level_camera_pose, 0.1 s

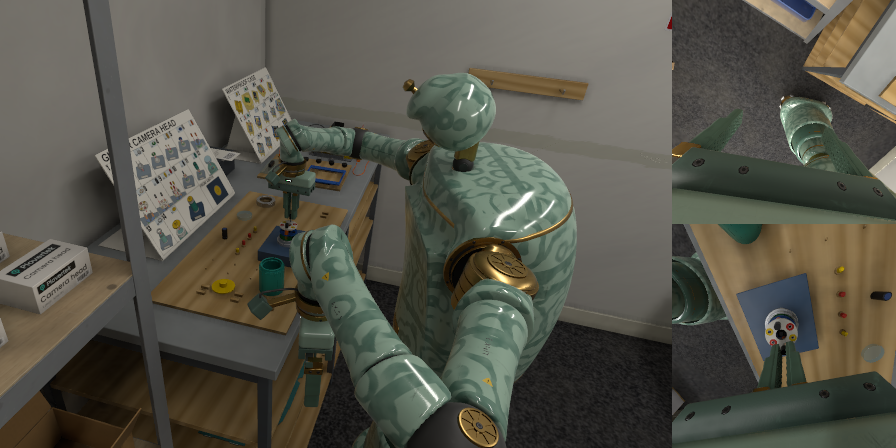R -71 608 1097, 1 100 1, -96 0 28, 8. L 9 565 530, 0 100 0, -1 0 100, 110. Base. Camera 1586, 4 50 87, 100 -8 0
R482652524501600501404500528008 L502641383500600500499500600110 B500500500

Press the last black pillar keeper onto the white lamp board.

R482653524500600501404500528000
